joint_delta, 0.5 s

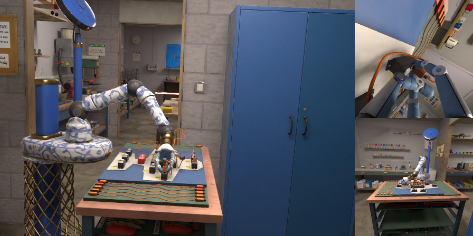R joints -24 61 -33 87 -53 36 130, 661 -176 71, 30 -79 -53, 8 -54 84, 22, tips 0 28 102, 13 3 147, -14 6 148. Torso joints 573. Base. Camera 1236 -1592 555, -34 93 -15, 93 35 4

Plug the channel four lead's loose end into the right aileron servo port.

R502500502498501500497509t500500499i506504499m493504499 B500500500
